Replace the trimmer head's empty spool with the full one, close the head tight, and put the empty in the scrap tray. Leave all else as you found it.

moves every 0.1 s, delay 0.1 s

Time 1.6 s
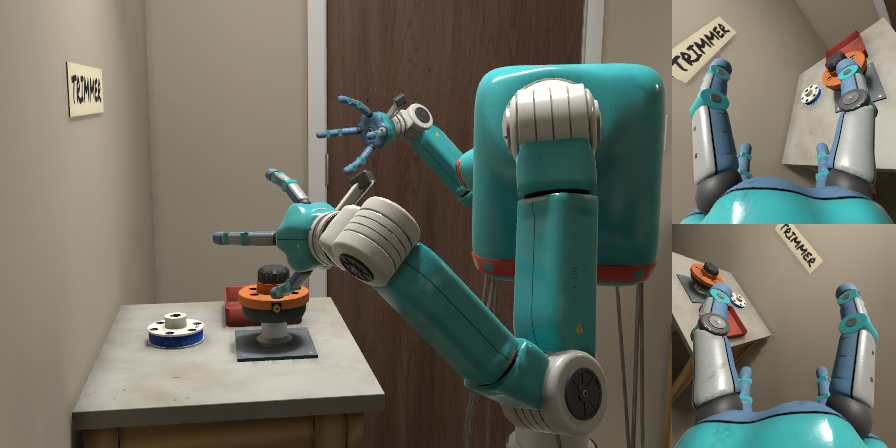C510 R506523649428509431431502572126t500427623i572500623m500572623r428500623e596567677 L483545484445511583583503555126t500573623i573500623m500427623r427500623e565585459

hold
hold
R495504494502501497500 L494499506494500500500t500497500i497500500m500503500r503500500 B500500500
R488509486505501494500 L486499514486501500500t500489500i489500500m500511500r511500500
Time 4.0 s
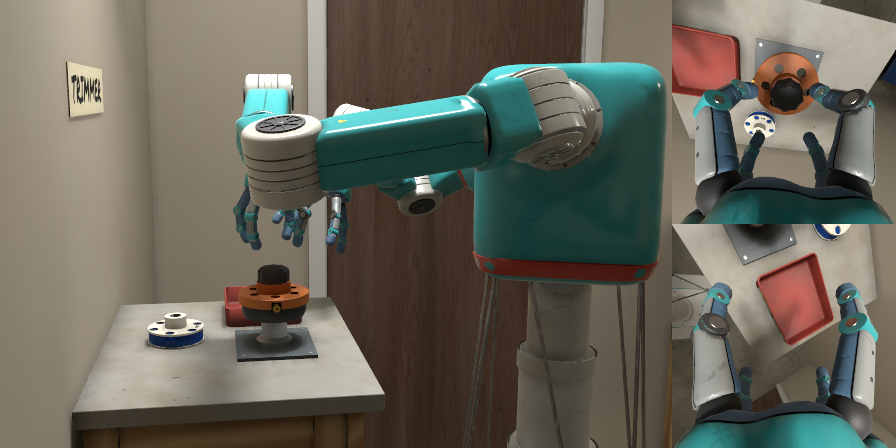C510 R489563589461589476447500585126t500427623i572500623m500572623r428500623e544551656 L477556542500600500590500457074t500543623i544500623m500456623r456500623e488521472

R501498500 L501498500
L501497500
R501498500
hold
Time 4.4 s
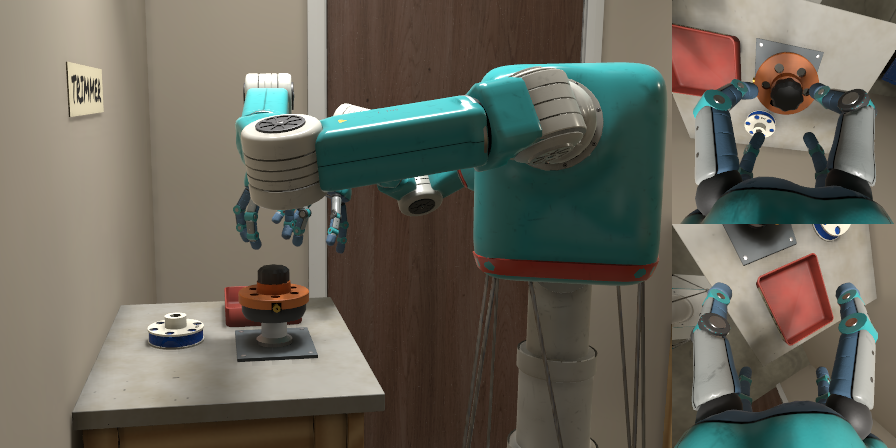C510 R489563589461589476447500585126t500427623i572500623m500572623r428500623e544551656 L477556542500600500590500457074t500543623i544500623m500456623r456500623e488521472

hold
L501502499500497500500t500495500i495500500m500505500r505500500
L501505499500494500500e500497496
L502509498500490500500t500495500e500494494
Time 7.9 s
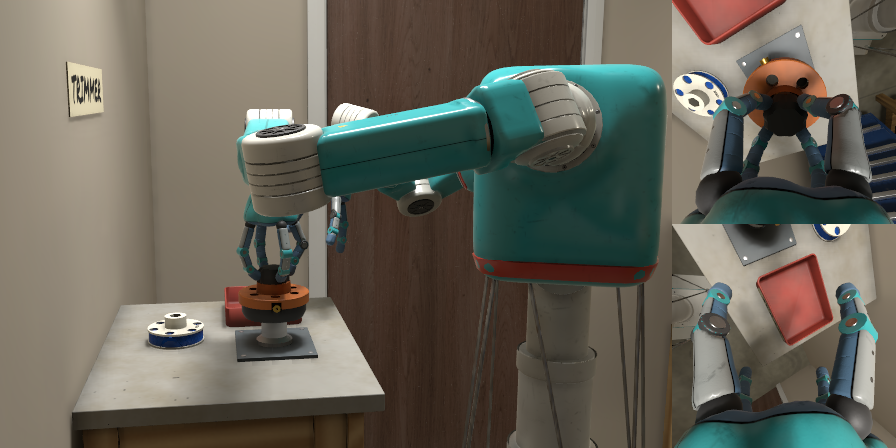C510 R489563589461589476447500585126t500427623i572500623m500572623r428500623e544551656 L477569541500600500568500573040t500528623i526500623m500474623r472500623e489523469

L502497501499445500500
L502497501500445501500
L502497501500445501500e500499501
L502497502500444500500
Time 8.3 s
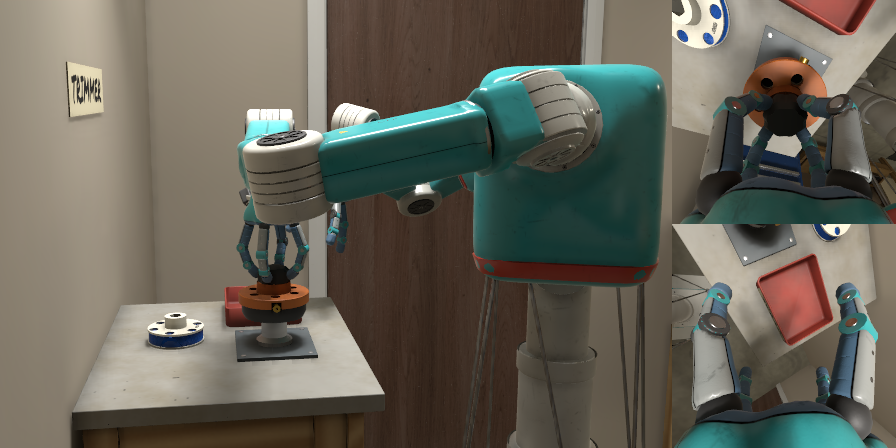C510 R489563589461589476447500585126t500427623i572500623m500572623r428500623e544551656 L477569541500600500502500600040t500528622i526500623m500474623r472500623e489524469

L501497502500444500500
L501497502500445501500
L501497502499445501500
L501497502500445500500e499496500
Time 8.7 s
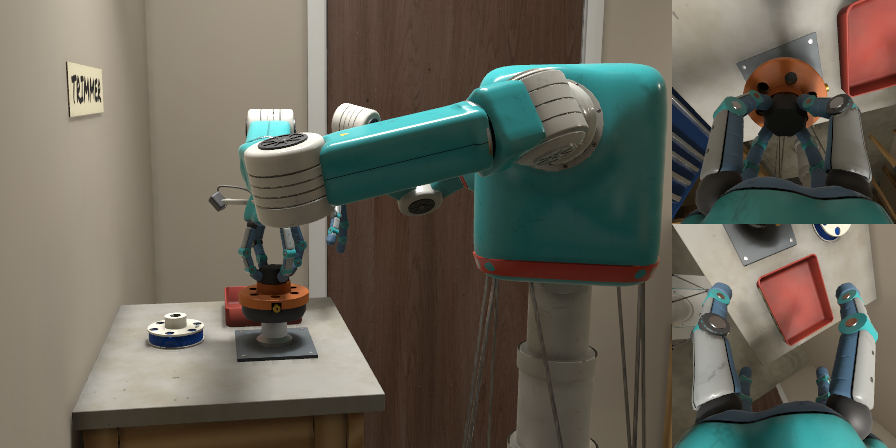C510 R489563589461589476447500585126t500427623i572500623m500572623r428500623e544551656 L477569541500600500420500560040t500528622i526500623m500474623r472500623e490526470

L500497502500445500500i469499482m501531482r532499482e498491499
L500497502500445500500i469499482m501531482r532499482
L500497502500445501500i469499483m501531483r532499483
L500497502499445501500i469498483m501531482r532498483
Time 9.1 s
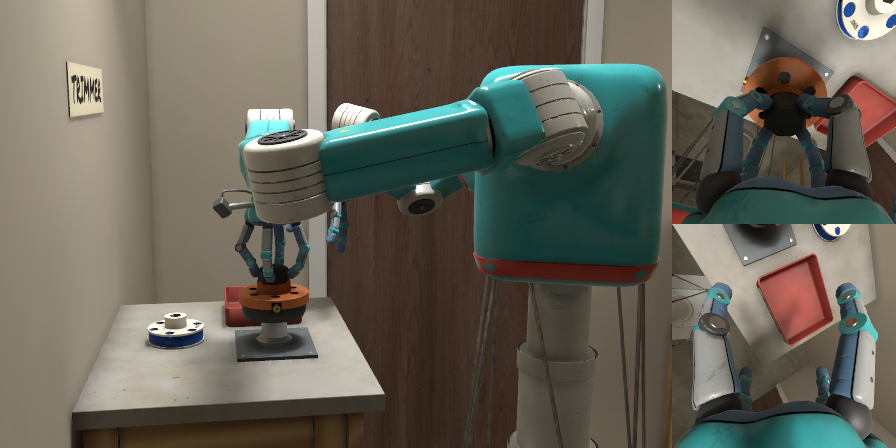C510 R489563589461589476447500585126t500427623i572500623m500572623r428500623e544551656 L478569541500600500402500482040t500528622i526500623m500474623r472500623e489525469

L500497502499445500500i469498483m501531482r532498483e499497502
L499497501500444500500i469498483m501531482r532498483e498491500
L499497501500444501500i469498482m501531482r532498483
L499497501500445501500i469498482m502531482r532498483
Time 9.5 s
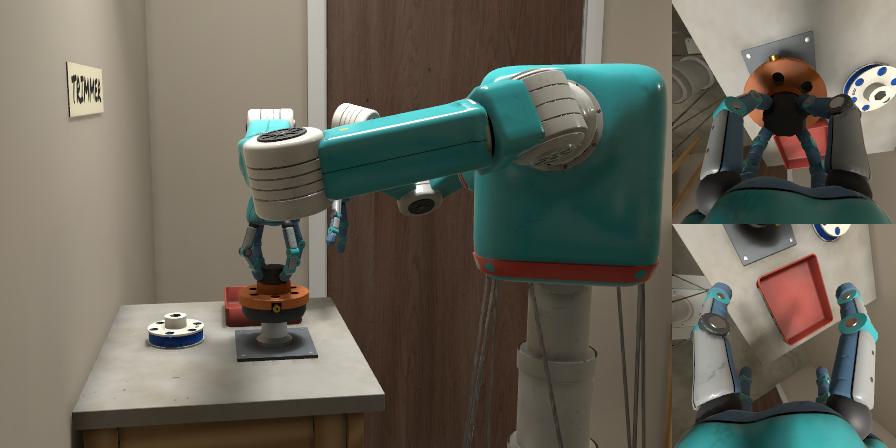C510 R489563589461589476447500585126t500427623i572500623m500572623r428500623e544551656 L478569541500600500439500421040t500528622i526500623m500474623r472500623e489524470

L499497500500449500500i469498482m502531482r532498483
L500497500500468500500i469498483m502531483r532498483
L500497500500488500500i469498482m502531482r532498483
Li469498482m502531482r532498483
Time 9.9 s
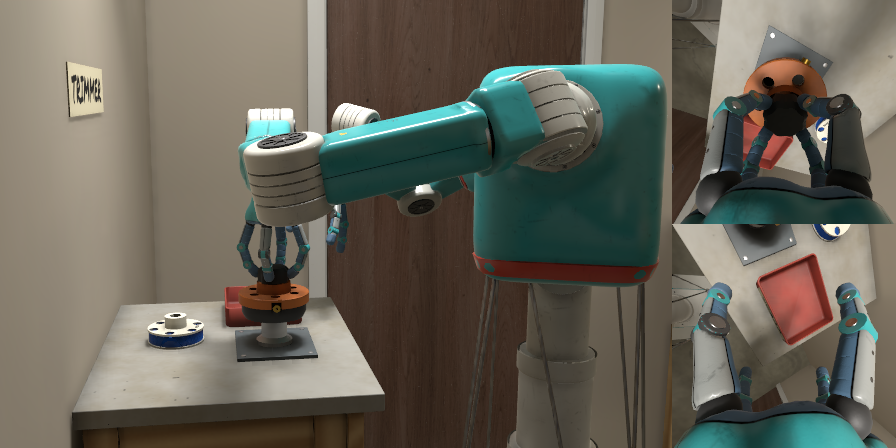C510 R489563589461589476447500585126t500427623i572500623m500572623r428500623e544551656 L478569541500600500484500401040t500528622i526500623m500474623r472500623e489526470

Li469498482m502531482r532498483
Lt500484493i475498488m502524488r525498488
L500497500500501500500t500494498i491499497m501509497r509499497
L500497500500504500500t500501500i501500500m500499500r499500500
L500497500500516500500t500502500i502500500m500498500r498500500
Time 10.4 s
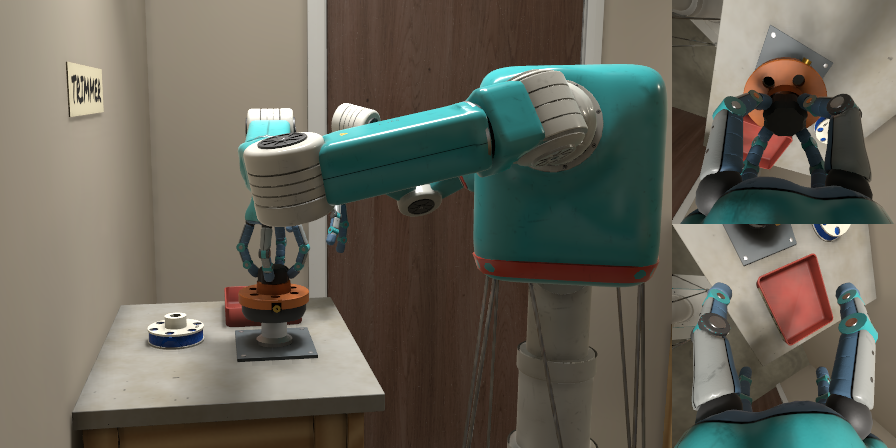C510 R489563589461589476447500585126t500427623i572500623m500572623r428500623e544551656 L477569541500600500482500402043t500529623i527500623m500473623r471500623e489525470

L500497500500529500500t500503500i503500500m500497500r497500500
L500498500500541500500t500503500i503500500m500496500r496500500
L501499499500549500500t500507500i508500499m500491499r493500500
L501499499500552500500t500505500i508500499m500493500
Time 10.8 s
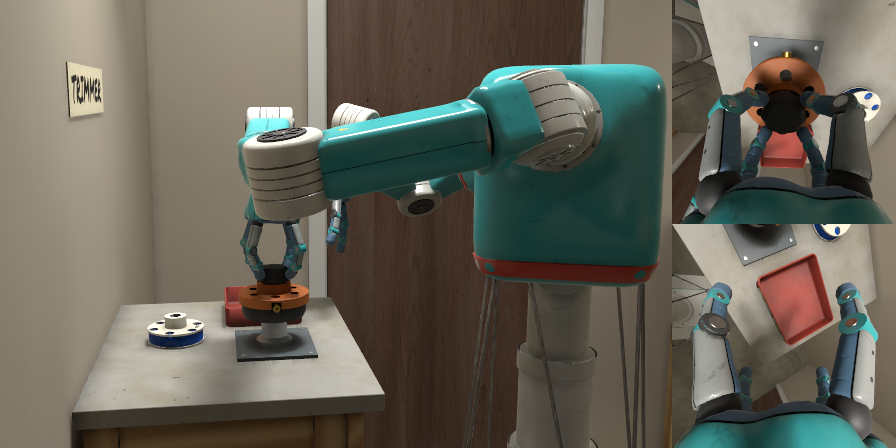C510 R489563589461589476447500585126t500427623i572500623m500572623r428500623e544551656 L477569541500600500431500428051t500533623i532500623m500468623r467500623e489523470

L501499500501553500500i506500499r496500500
L501499500501554500500i502500500
L501499499500554500500
L501499499500554500500
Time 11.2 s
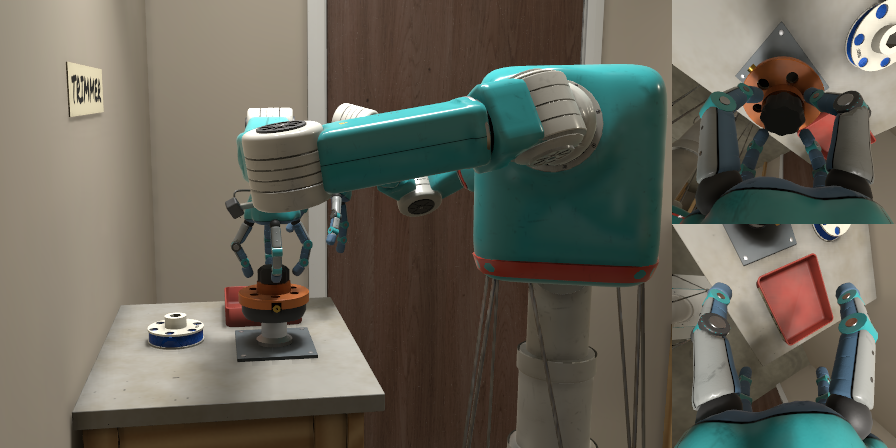C510 R489563589461589476447500585126t500427623i572500623m500572623r428500623e544551656 L477569541500600500401500510060t500537623i537500623m500464623r463500623e489521469

L501499500500553500500
L501499500500553500500
L501498500500554500500
L501498499500554499500
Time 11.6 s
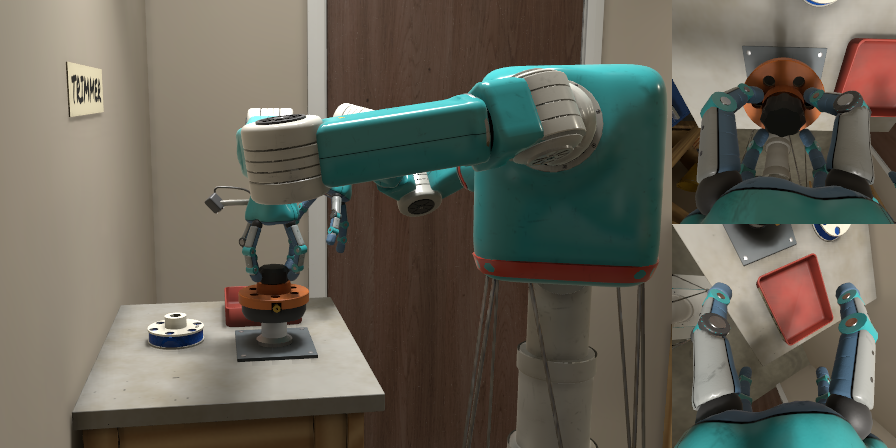C510 R489563589461589476447500585126t500427623i572500623m500572623r428500623e544551656 L477569541500600500431500572060t500537623i537500623m500464623r463500623e488519469

L502499499500553499500
L501499500501553500500
L501498500501554500500
L501498499500554500500
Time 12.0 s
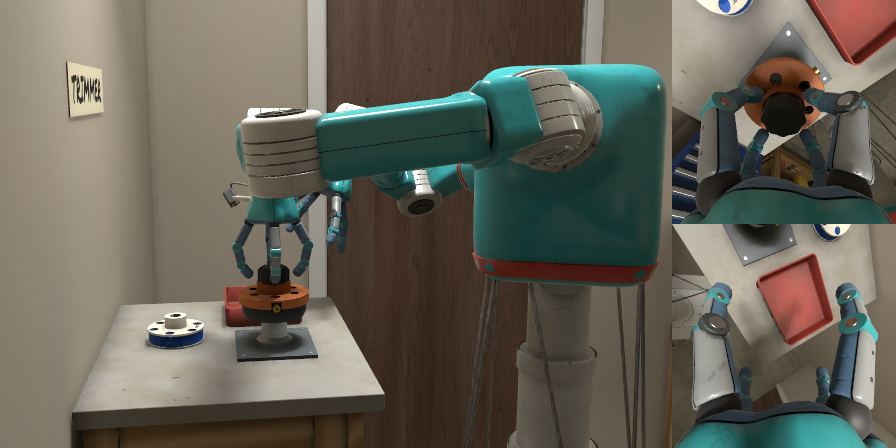C510 R489563589461589476447500585126t500427623i572500623m500572623r428500623e544551656 L477569541500600500515500599060t500537623i537500623m500464623r463500623e488518469

L501499499500553500500
L501499500501553499500
L500499500501554499500
L500499500500554500500
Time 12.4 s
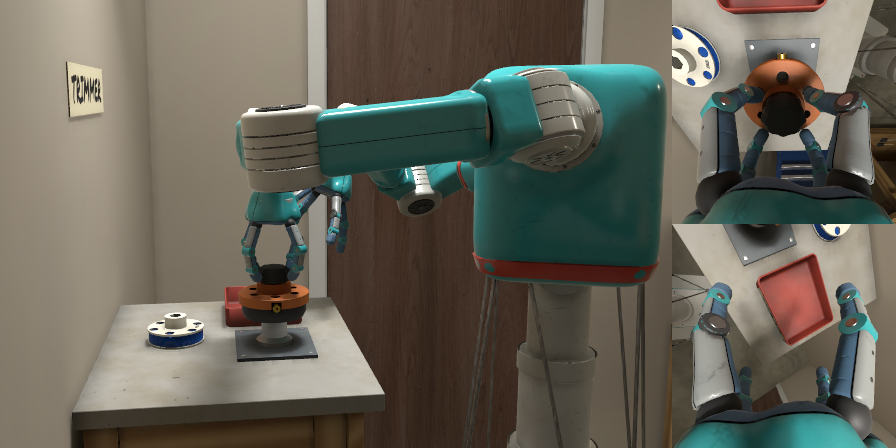C510 R489563589461589476447500585126t500427623i572500623m500572623r428500623e544551656 L477569541500600500576500565060t500537623i537500623m500464623r463500623e488516469

L501499499500553500500
L502498500500553500500
L501498500501554500500
L501499500501554500500
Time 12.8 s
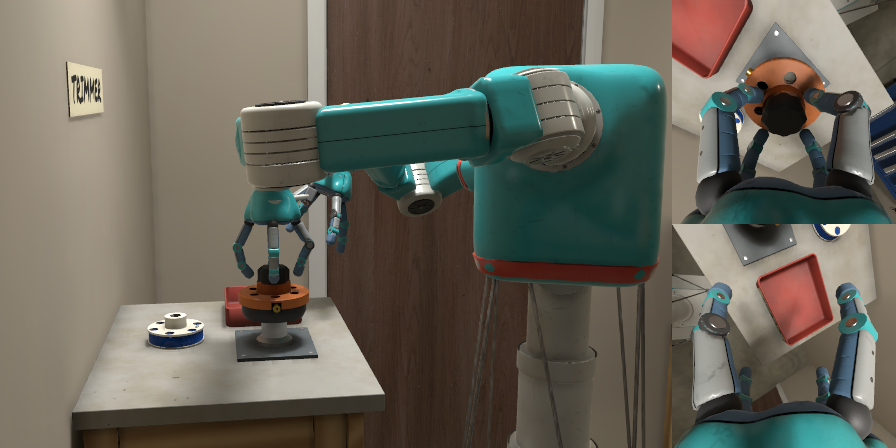C510 R489563589461589476447500585126t500427623i572500623m500572623r428500623e544551656 L477569541500600500600500490060t500537623i537500623m500464623r463500623e488515469

L501499499500553500500
L501498500500553500500
L501498500500550500500
L500499499500531500500
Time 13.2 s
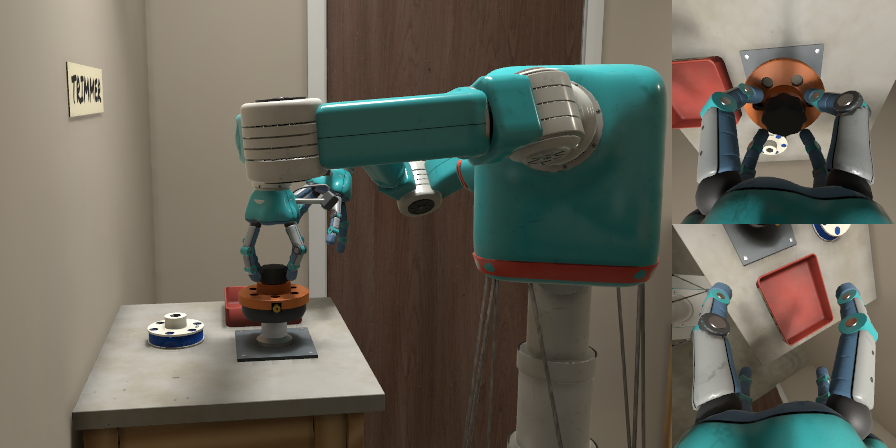C510 R489563589461589476447500585126t500427623i572500623m500572623r428500623e544551656 L477569541500600500559500419060t500537623i537500623m500464623r463500623e488514469

L501499499500511500500
L501499500
L501499500
hold
hold
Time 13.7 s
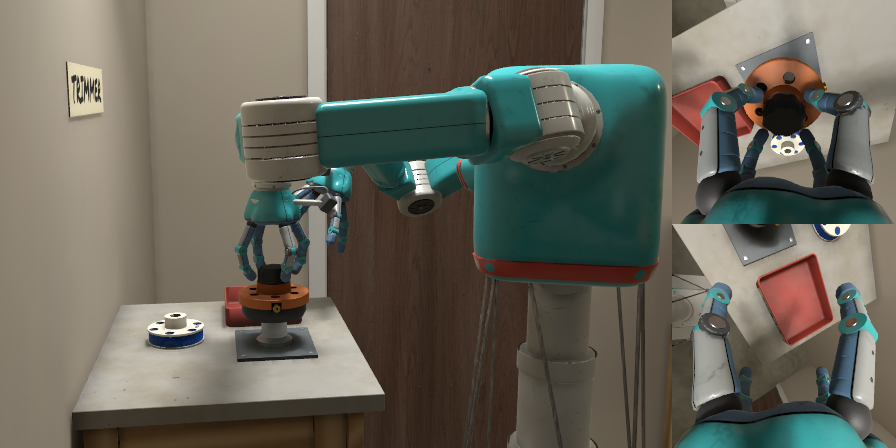C510 R489563589461589476447500585126t500427623i572500623m500572623r428500623e544551656 L477569541500600500556500417060t500537623i537500623m500464623r463500623e488514469

hold
L501500500
hold
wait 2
L501498499t500492500i492500500m500509500r508500500
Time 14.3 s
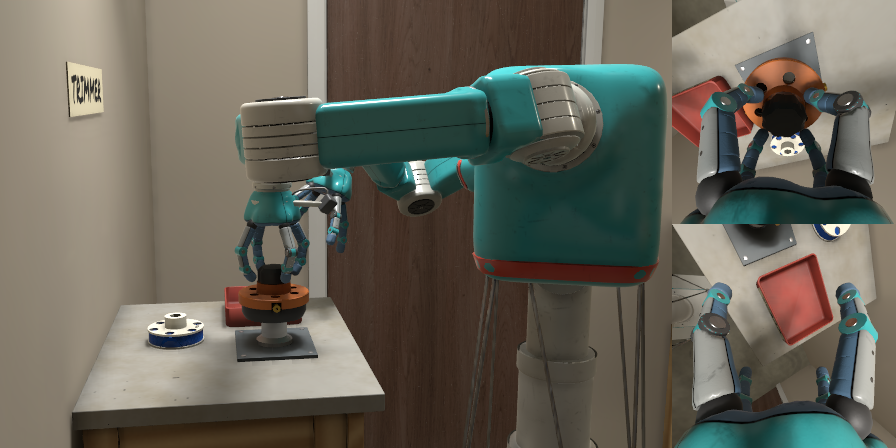C510 R489563589461589476447500585126t500427623i572500623m500572623r428500623e544551656 L477569541500600500556500417060t500537623i537500623m500464623r463500623e488514469

L501498499500495500500t500489500i488500500m500512500r512500500
L501498500500477500500t500489500i488500500m500512500r512500500
L501499500500458500500t500490500i489500500r511500500
L501499500500450500500t500497499i495500498m500508497r506500498
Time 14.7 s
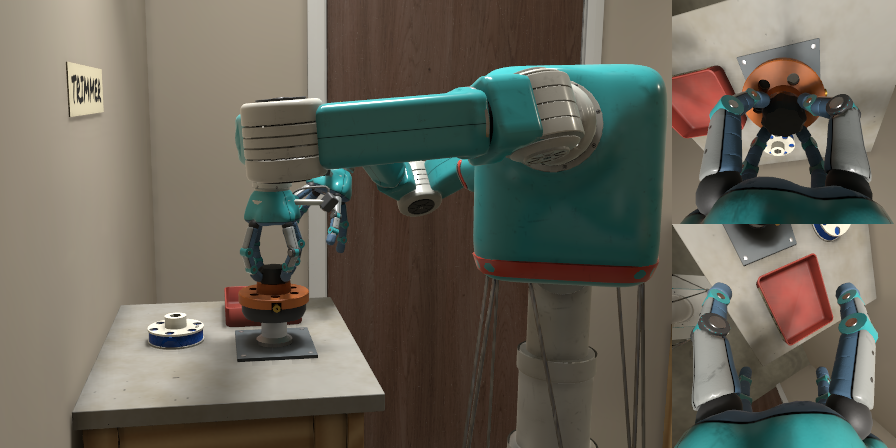C510 R489563589461589476447500585126t500427623i572500623m500572623r428500623e544551656 L477569541500600500585500448043t500528624i529500624m500471624r472500624e488515469

L501499500500449500500t500490495i485500493m500517492r515500493
L500499500499448500500t500484491i476500487m500527486r524500487
L501498500499448500500m500526487
L501498500500448501500t500484493i477500490m500524489
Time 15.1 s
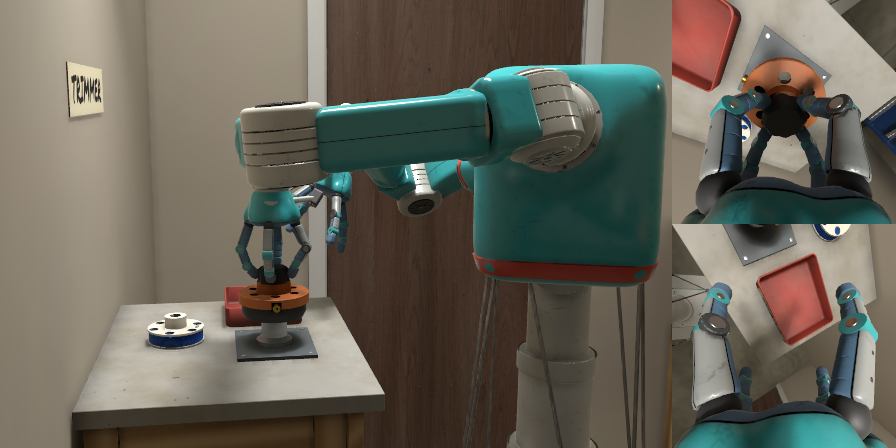C510 R489563589461589476447500585126t500427623i572500623m500572623r428500623e544551656 L477569541501600500599499513041t500527622i527500622m500473623r473500623e488516469

L501497499500448501500
L501497499500448501500
L500498500500448500500
L500497500500448500500
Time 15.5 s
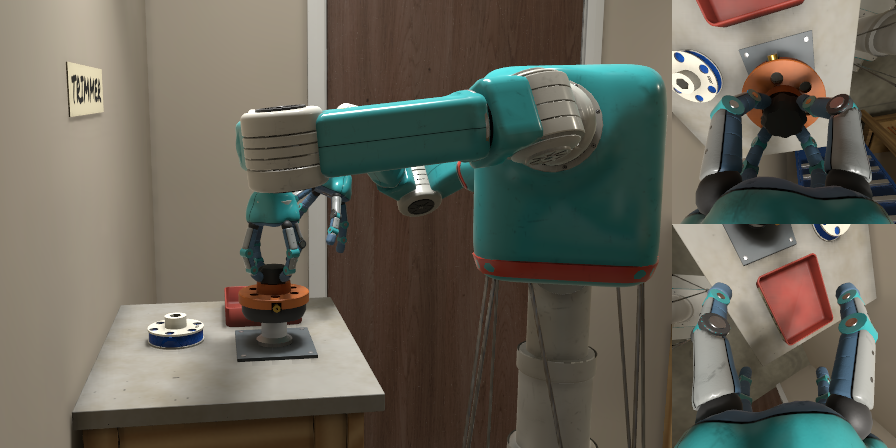C510 R489563589461589476447500585126t500427623i572500623m500572623r428500623e544551656 L477569541500600500553499585041t500527622i527500622m500473623r473500623e488517469

L500497499499448500500
L500498500499448501500
L500497499499447501500
L500497499500447501500
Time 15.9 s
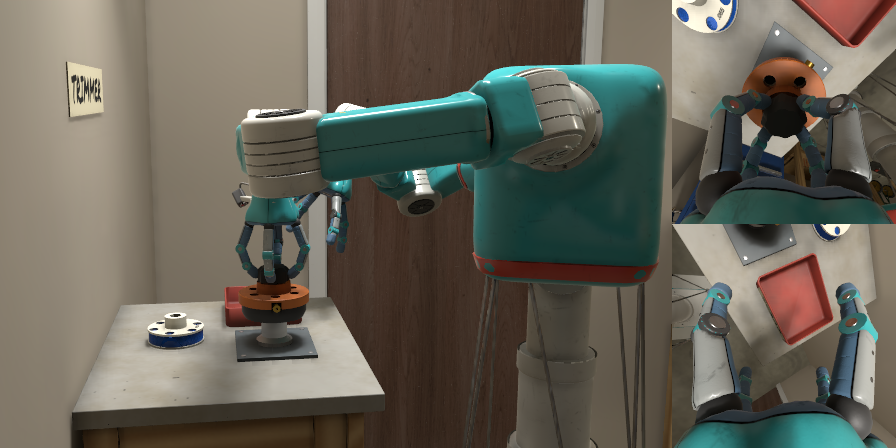C510 R489563589461589476447500585126t500427623i572500623m500572623r428500623e544551656 L477569541500600500477500597041t500527622i527500622m500473623r473500623e488519469

L500498499500448500500
L500497499500448500500
L500497499499448500500
L500497499499448500500
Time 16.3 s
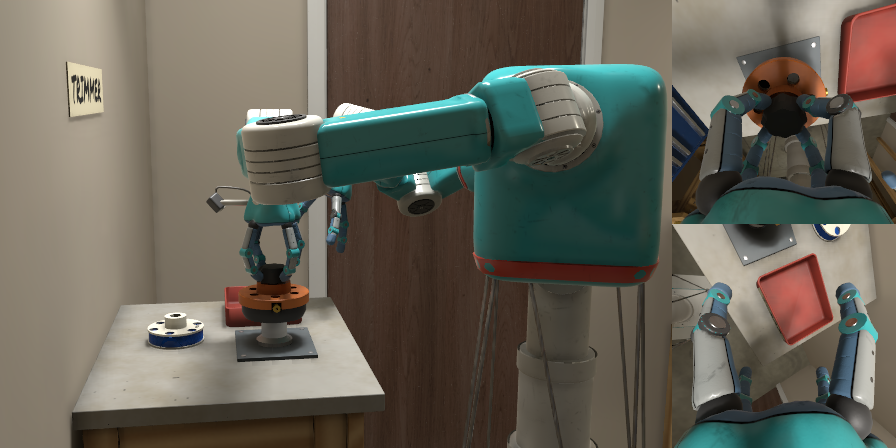C510 R489563589461589476447500585126t500427623i572500623m500572623r428500623e544551656 L477569541500600500420500561041t500527622i527500622m500473623r473500623e489520469

L500497499499448501500
L501497499499448501500
L501497499500448500500
L500497499500448500500
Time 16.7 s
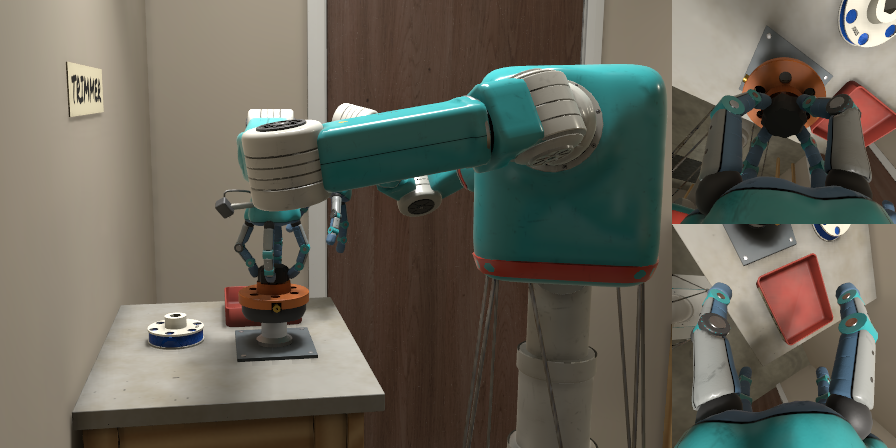C510 R489563589461589476447500585126t500427623i572500623m500572623r428500623e544551656 L477569541500600500403500477041t500527622i527500622m500473623r473500622e489522469

L501497499499448500500
L501497499499448500500
L501497499500448500500
L501497499500448501500
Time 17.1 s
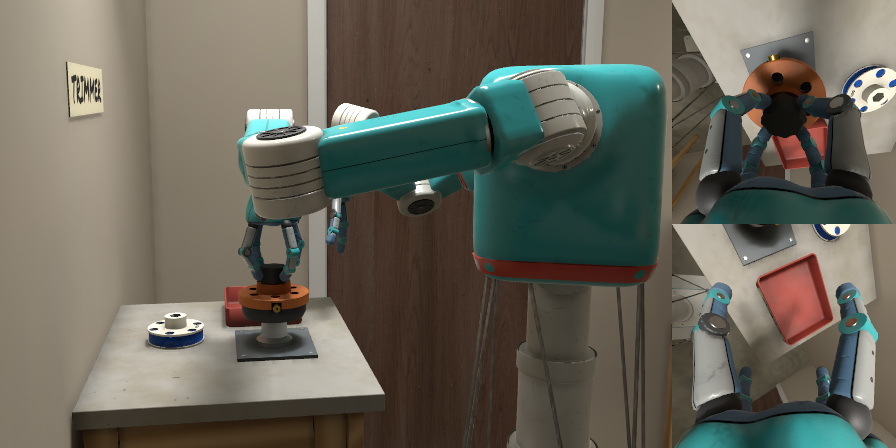C510 R489563589461589476447500585126t500427623i572500623m500572623r428500623e544551656 L477569541500600500448500415041t500527622i527500622m500473623r473500622e489524469

L501497499499452500500
L501497499499470500500
L501497499500489500500
hold
